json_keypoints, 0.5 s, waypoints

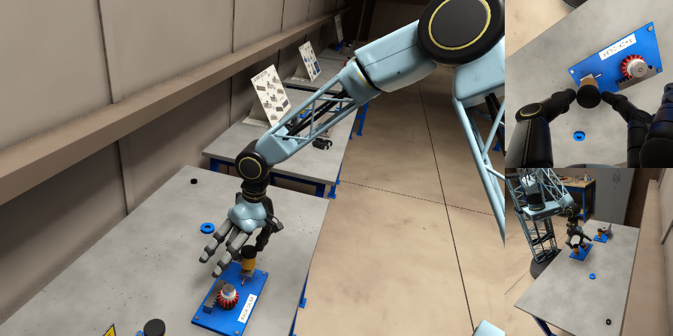R 683 -2 115, 1 -1 -100, 10 99 -1, 45, tips 0 -35 176, 30 125 156, 0 33 178, -30 125 157. Base. Camera 188 527 773, 60 -63 -49, -70 -71 6
{"arm": {"points": [681.9, -1.7, 235.0, 679.5, -34.9, 115.1, 686.0, 30.0, 114.8], "thumb": [0.0, -35.4, 176.2], "index": [30.3, 125.2, 156.4], "middle": [0.0, 33.1, 178.2], "ring": [-30.3, 124.9, 156.7]}, "base": [0.0, 0.0, 0.000]}

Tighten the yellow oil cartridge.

{"arm": {"points": [682.3, -1.6, 234.7, 671.0, -20.5, 114.8, 694.2, 15.4, 114.6], "thumb": [0.0, -21.2, 172.4], "index": [30.3, 118.2, 162.4], "middle": [0.0, 13.0, 172.5], "ring": [-30.3, 117.9, 162.7]}}
